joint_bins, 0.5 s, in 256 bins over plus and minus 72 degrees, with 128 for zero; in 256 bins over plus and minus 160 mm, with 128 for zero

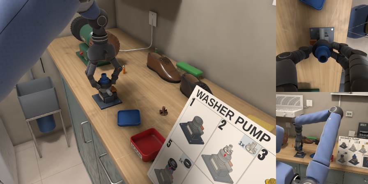R joints 134 11 -113 106 -65 38 9, 658 85 93, 0 0 -100, -100 9 0, 48, tips 0 -36 176, 15 35 178, -15 35 178. Torso joints 471. Base. Camera 385 -710 559, 40 74 -53, 87 -49 -2

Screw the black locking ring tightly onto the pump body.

121 130 137 127 118 124 218 56 128 128 128 128 128 128 128 128 128 128 128 128 128
